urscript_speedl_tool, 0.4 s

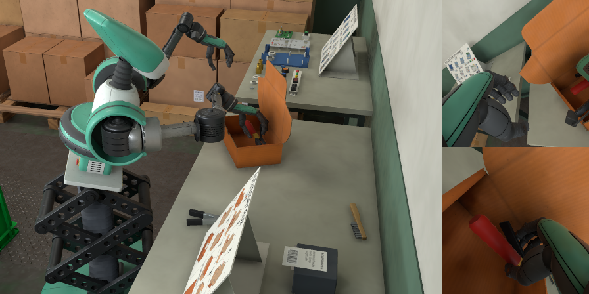R 149 925 1744, 30 89 -35, 95 -24 21, 37, tips 14 25 124, 21 78 125, 4 75 125, -12 71 121, -27 74 109. L 13 719 1931, 18 98 2, -97 18 -19, 47, tips 15 -16 124, 21 -78 125, 4 -78 125, -12 -78 122, -28 -80 109. Base. Camera 993, 1 49 87, 100 -2 0

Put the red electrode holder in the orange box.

speedl(in_tool([0.035, -0.018, 0.078, 0.00, 0.00, 0.00]), a=5) # right
rq_move(197) # right
set_thumb([0.000, 0.000, 0.000]) # right
set_index([0.000, 0.000, 0.000]) # right
set_middle([0.000, 0.000, 0.000]) # right
set_ring([0.000, 0.000, 0.000]) # right
set_little([0.000, 0.000, 0.000]) # right
speedl(in_tool([0.000, 0.000, 0.000, 0.00, 0.00, 0.00]), a=5) # left
rq_move(131) # left
set_thumb([0.000, 0.000, 0.000]) # left
set_index([0.000, 0.000, 0.000]) # left
set_middle([0.000, 0.000, 0.000]) # left
set_ring([0.000, 0.000, 0.000]) # left
set_little([0.000, 0.000, 0.000]) # left
set_base([0.000, 0.000, 0.000])
